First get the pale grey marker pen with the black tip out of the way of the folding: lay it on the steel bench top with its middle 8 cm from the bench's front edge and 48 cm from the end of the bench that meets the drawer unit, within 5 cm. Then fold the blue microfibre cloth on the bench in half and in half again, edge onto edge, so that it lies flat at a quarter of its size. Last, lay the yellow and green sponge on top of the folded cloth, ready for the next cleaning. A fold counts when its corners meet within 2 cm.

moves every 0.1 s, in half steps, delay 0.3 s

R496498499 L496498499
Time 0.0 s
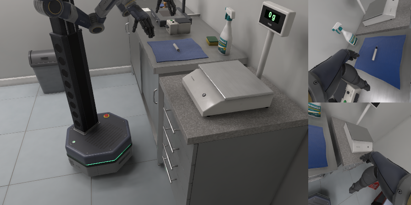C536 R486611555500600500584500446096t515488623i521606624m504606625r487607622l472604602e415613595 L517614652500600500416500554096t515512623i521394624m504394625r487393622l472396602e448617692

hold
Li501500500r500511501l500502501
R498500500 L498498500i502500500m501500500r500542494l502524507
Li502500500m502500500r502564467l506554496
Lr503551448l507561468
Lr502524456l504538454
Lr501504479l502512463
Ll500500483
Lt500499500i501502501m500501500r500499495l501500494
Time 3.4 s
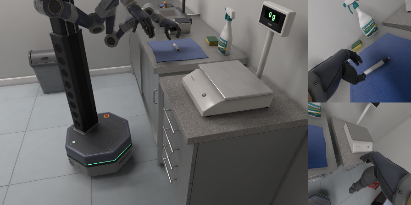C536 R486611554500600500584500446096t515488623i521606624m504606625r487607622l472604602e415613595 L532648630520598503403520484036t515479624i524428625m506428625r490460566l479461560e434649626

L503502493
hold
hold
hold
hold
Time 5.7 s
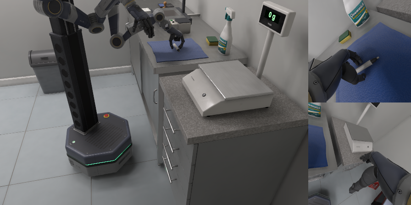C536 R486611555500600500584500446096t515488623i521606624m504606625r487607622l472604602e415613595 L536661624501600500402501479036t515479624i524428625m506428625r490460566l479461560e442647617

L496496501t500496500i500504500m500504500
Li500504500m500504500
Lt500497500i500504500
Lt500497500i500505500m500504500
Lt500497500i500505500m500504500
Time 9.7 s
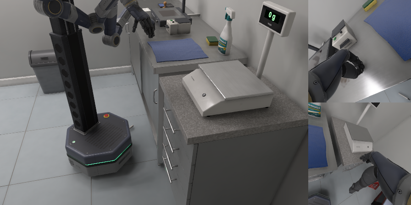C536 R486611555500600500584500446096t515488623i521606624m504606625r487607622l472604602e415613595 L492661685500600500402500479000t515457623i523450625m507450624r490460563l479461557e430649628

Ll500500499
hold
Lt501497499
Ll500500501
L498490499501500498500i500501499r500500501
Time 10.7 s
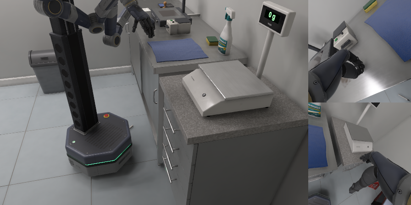C536 R485611554500600500584500446096t515488623i521606624m504606625r487607622l472604602e415613595 L492658685502600500402502479000t515459624i524448625m506448625r490459561l478460555e433649627

R478498495 L401494517503500477500e377474473
R480498492 L397502518503500477500
R480500492 L393506519503500477500i500499500l501500501
R475500491 L392510519504500474500
R473500492 L391514517506500474500l501501501e498494476
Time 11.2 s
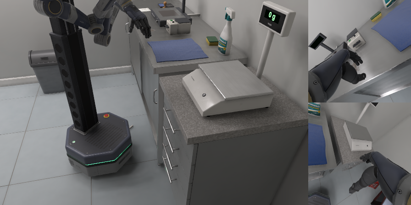C536 R481611553500600500584500446096t515488623i521606624m504606625r487607622l472604602e414614596 L474649689521598505405522480035t515478625i524429625m506428626r490460566l478460558e413646625

R473498490 L404534510504506483500e502498491
R471498490 L426558499503516493500e486494503
R471500492 L456582486499524506500e479492505
R473500492 L478596478499528515500e494500508
R475500489 L492602473500528518500
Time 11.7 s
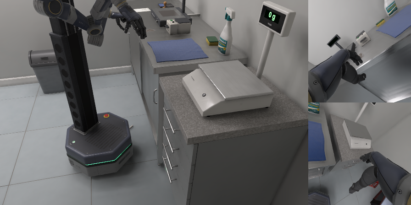C536 R475611551500600500584500446096t515488623i521606624m504606625r487607622l472604602e412616595 L446653693542590509411543482036t515479625i524428625m506428626r490460566l479461559e407643616

R475500489 L498602472500528518500
R473500490 L499602471500528518500
R471498490 L500600473500528518500
R473498492 L501594477502530516500
R475500491 L502584481506532515500
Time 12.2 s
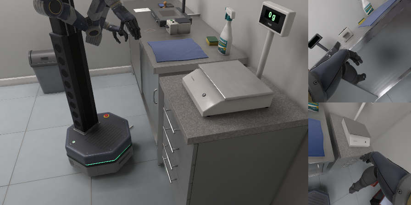C536 R468611549500600500584500446096t515488623i521606624m504606625r487607622l472604602e410618595 L440679687533594500406533505036t515479625i524428625m506428626r490460566l479461559e404642618

R478500493 L504580483508534515500
R480500492 L505578485508534515500
R482500494 L507578484507532513500
R484500493 L507578484507532513500
R486498495 L507570486505530513500
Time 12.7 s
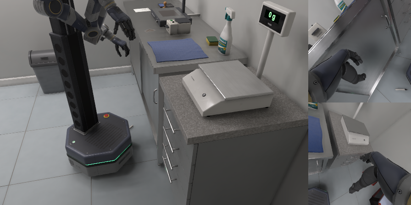C536 R462611547500600500584500446096t515488623i521606624m504606625r487607622l472604602e408619595 L440704681517598495407518533036t515479625i524428625m506428626r490460566l479461559e401641623

R488498494 L506556488505524511500
R491500496 L503534493503514505500
L500512498502506501500
hold
hold
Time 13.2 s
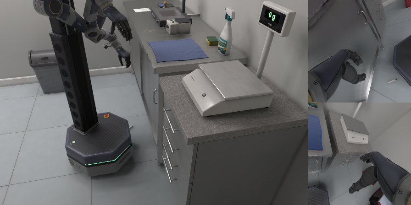C536 R458611545500600500584500446096t515488623i521606624m504606625r487607622l472604602e408619595 L441724677504600497419505559036t515479625i524428625m506428626r490460566l479461559e402642632

hold
hold
hold
R498498499
hold
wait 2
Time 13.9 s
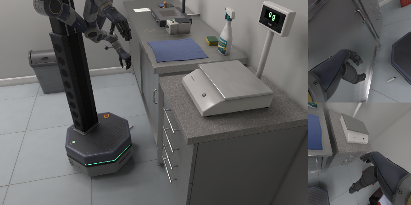C536 R458611545500600500584500446096t515488623i521606624m504606625r487607622l472604602e408620595 L442726677503600498421504561036t515479625i524428625m506428626r490460566l479461559e402642633

R498502499 L500500498
R498508499e497504505 L500506498e505510497
R498514499e497512505 L498514499e505518497
R498520499e500520502 L498520499e502524500
R497526497e502528500 L500526500e500528500
R497534497e502534500 L500532500e498534500
R500538498e500538500 L498538500e500540500
